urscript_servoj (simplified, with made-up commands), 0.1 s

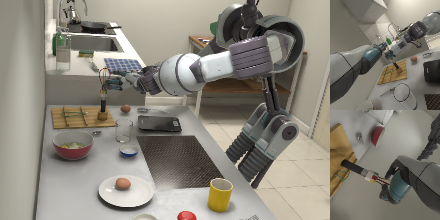R joints 37 44 -36 121 -20 -30 -23, 735 -178 208, 95 -29 -8, 29 96 3, 10, tips 25 35 134, 26 77 135, 9 55 85. L joints 123 56 -125 118 17 3 64, 639 61 227, 21 -43 -88, -37 80 -48, 35, tips 73 -128 92, 38 -177 119, 6 -190 125. Torso joints 482. Base. Camera 853 1611 808, -23 -90 -37, -97 20 11
right: servoj([0.6443, 0.7740, -0.6292, 2.1125, -0.3428, -0.5225, -0.4088])
right: rq_move(234)
right: set_thumb([0.025, 0.035, 0.134])
right: set_index([0.026, 0.077, 0.135])
right: set_middle([0.009, 0.055, 0.085])
left: servoj([2.1547, 0.9731, -2.1776, 2.0576, 0.3034, 0.0496, 1.1162])
left: rq_move(179)
left: set_thumb([0.073, -0.128, 0.092])
left: set_index([0.038, -0.177, 0.119])
left: set_middle([0.006, -0.190, 0.125])
set_torso([0.482])
set_base([0.000, 0.000, 0.0000])

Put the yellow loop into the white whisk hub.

right: servoj([0.6430, 0.7732, -0.6289, 2.1109, -0.3442, -0.5214, -0.4087])
right: rq_move(241)
right: set_thumb([0.025, 0.038, 0.132])
right: set_index([0.027, 0.074, 0.134])
left: set_index([0.038, -0.177, 0.120])
left: set_middle([0.006, -0.189, 0.126])
set_base([0.000, 0.000, 0.0001])
